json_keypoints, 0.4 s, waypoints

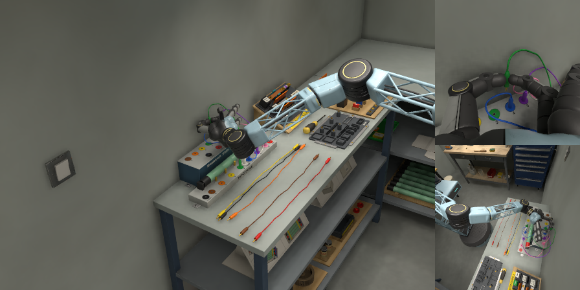R 1081 -71 181, 82 -56 -11, -56 -83 0, 3, tips 0 -15 158, 30 124 158, 0 11 161, -30 126 156. Base. Camera 141 1331 1099, 46 -71 -52, -86 -51 -7
{"arm": {"points": [982.2, -4.1, 194.1, 1087.1, -61.9, 180.6, 1074.4, -80.7, 180.7], "thumb": [0.0, -14.7, 158.5], "index": [30.3, 124.0, 157.6], "middle": [0.0, 11.3, 161.3], "ring": [-30.3, 126.0, 155.8]}, "base": [0.0, 0.0, 0.000]}

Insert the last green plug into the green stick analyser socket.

{"arm": {"points": [982.1, -0.5, 173.3, 1085.6, -60.7, 159.7, 1074.1, -77.0, 159.8], "thumb": [0.0, 3.5, 146.3], "index": [30.3, 126.2, 155.5], "middle": [0.0, -17.9, 139.5], "ring": [-30.3, 126.2, 156.0]}, "base": [-0.1, 0.0, 0.000]}
